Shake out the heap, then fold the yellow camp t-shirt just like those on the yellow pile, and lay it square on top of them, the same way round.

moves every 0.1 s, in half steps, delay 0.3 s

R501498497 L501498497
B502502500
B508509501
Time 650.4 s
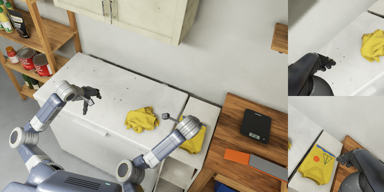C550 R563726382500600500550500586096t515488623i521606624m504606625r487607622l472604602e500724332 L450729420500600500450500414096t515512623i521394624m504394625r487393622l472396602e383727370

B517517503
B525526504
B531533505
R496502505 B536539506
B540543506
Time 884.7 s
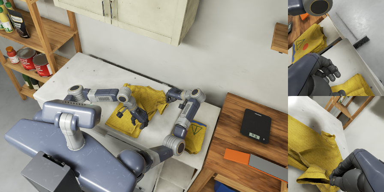C550 R557778466482597516426476562000t515544625i521552626m506547625r487547621l472549610e554761381 L509784424490599504410489541026t515474624i521432625m504433625r487432622l472431609e421754456

L486512500504504510500t500491498i500506499m500503499
L487514498504504510500t499504501i500501501m499500500
L487514498505504508500
L493508500504504507500m500499501
L497500499t500504501
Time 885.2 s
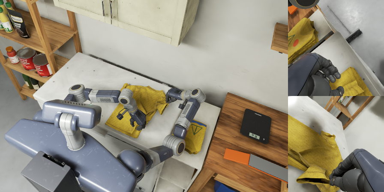C550 R557778466482597516426476562000t515544625i521552626m506547625r487547621l472549610e554761381 L505788425481598510413479544013t516464623i521436625m504436625r487435622l472433609e422753456

hold
hold
L496510498
L494520499499500498500e491508501
L494524499
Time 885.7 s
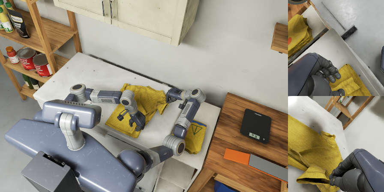C550 R557778466482597516426476562000t515544625i521552626m506547625r487547621l472549610e554761381 L504790425477596513415473545021t515471624i521435626m504436625r487435622l472433609e424752456

L494522499
L497514499
L497504499
hold
hold
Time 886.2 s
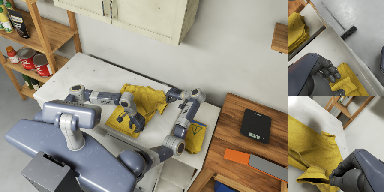C550 R557778466482597516426476562000t515544625i521552626m506547625r487547621l472549610e554761382 L503795425477597512415474546021t515471625i521435626m504436625r487435622l472433609e422754456

L501500497t500495500i500505500m500504500r500504500l501504500
L504500495t500494500i500506500m500505500r500505500l501505500
L504500495t500494500i500506500m500505500r500505500l500505500
L504500495t500495500i500507500m500505500r500505500l500505500
L504502495t500495500i500506500m500505500r500505500l500505500
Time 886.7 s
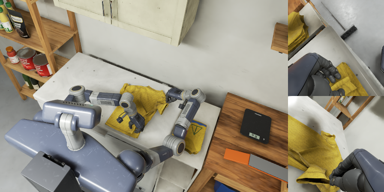C550 R557778466482597516426476562000t515544625i521552626m506547625r487547621l472549610e554761381 L503795425477597512415474546017t515469625i521437626m504437625r487436622l472435609e422755456

L505502497t500495500i500507500m500505500r500505500l500505500
L505500497t500494500i500508499m500505500r500505500l500505500
L504500495t500494500i500508498m500505500r500505500l500505500
Lt500493500m500506500r500505500l500505500
Lt501494499i500506498m500506499r500506500l500505500
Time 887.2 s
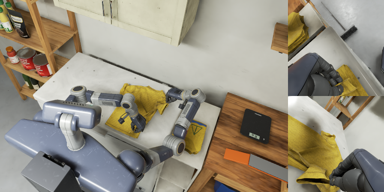C550 R557778466482597516426476562000t515544625i521552626m506547625r487547621l472549610e554761381 L505796424477597512415474546001t515462625i521446627m504445626r487444622l472443609e424755455

Lt501489496i500507498m500503498r500505500l500505500
Lt503475491i498514494m501508496
Lt504463485i497520491m501510495
Lt505461483i497521490m501511495
hold
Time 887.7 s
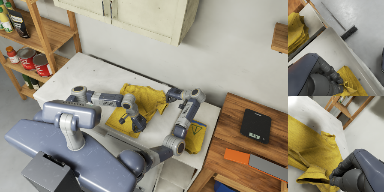C550 R557778466482597516426476562000t515544625i521552626m506547625r487547621l472549610e554761381 L506796424477597512415474546000t514462626i522449626m504449626r487452622l472450609e424755455

hold
hold
Lt505463483
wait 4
R498498497 L501490497499500498500
R501500494 L504480495498500497500
R506502494 L507474493498500497500
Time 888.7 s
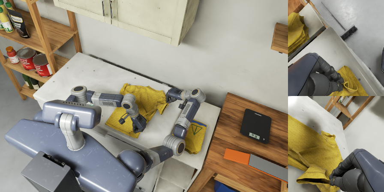C550 R557778466482597516426476562000t515544625i521552626m506547625r487547621l472549610e554761381 L506796424477597512415474546000t514459626i523448626m505448627r487453622l472452609e424755455

R506504494 L513470490499500494500
R506504491 L517474489499498494500
R506506491 L519480488498498497500
R509508492 L524488482499498498500
R509508492 L530492479499496498500e531486493
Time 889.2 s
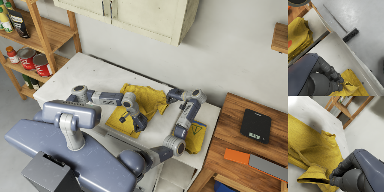C550 R558778465482597516426476562000t515544625i521552626m506547625r487547621l472549610e555761381 L508791422480597511414478546000t514459626i523448626m505448627r487453622l472452609e426753455

R508508490 L532494480500496500500
R508510490 L531496481500496500500
R508510490 L531502481
R508510490 L529508482
R506510491 L523512484
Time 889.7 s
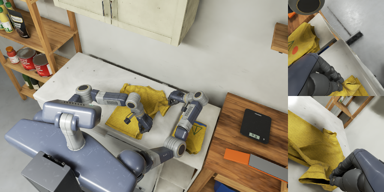C550 R561781463482597516426476562000t515544625i521552626m506547625r487547621l472549610e555762380 L516788418481598509412479544000t514459626i523448626m505448627r487453622l472452609e433750453

R506510494 L518514487
R504508495 L513512490
R502504496 L509508492
L504504495
R496498498
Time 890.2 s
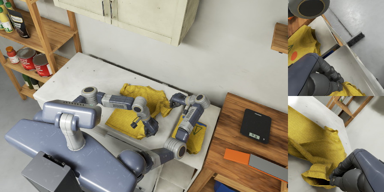C550 R564784461482597516426476562000t515544625i521552626m506547625r487547621l472549610e556763378 L523790413481598509412479543000t514459626i523448626m505448627r487453622l472452609e441751450

hold
hold
hold
hold
R506504501 L499500498
